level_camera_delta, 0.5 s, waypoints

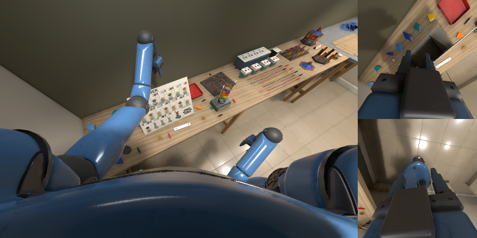R 429 741 200, 0 100 0, 73 0 -68, 69. L -133 527 632, 10 98 18, 88 0 -48, 35. Base. Camera 840, 0 87 48, 100 0 0

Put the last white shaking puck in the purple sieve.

R500500500 L368568490495520504500 B500500500
